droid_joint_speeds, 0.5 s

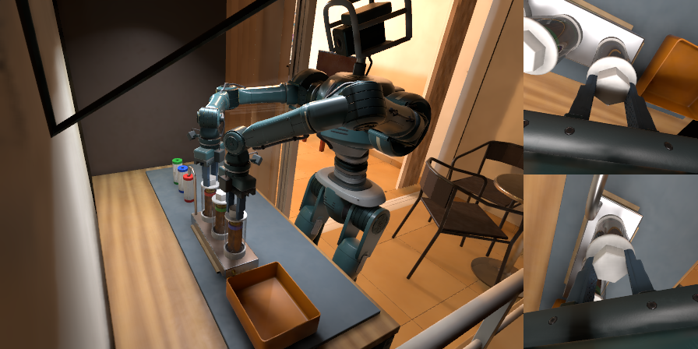R joints 83 27 -86 87 -96 90 -67, 503 -103 198, -1 0 -100, -81 -59 0, 35. L joints 111 18 -127 86 -67 63 66, 508 98 198, 2 0 -100, -17 99 0, 36. Torso joints 483. Base. Camera 824 744 671, -47 -77 -44, -87 49 7

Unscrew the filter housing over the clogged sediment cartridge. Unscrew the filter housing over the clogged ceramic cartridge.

[0.04, 0.00, -0.05, 0.00, 0.03, -0.03, -2.03, 1.00, 0.00, -0.01, -0.01, -0.02, 0.01, 0.00, 2.05, 1.00, 0.000, 0.000, 0.000, 0.000]
